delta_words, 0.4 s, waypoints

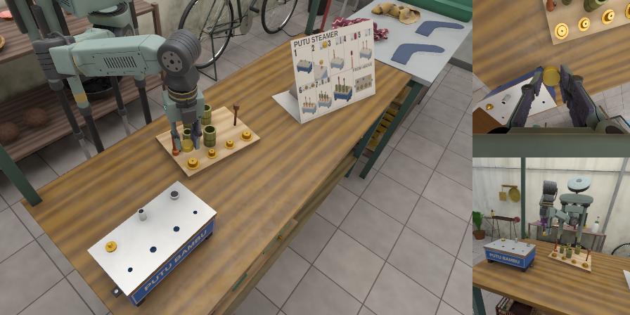R -90 559 544, 0 100 0, 92 0 39, 32. Base. Camera 781, 5 75 66, 100 -7 0

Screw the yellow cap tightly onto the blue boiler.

R left 25 near 100 ccw 15 close 7
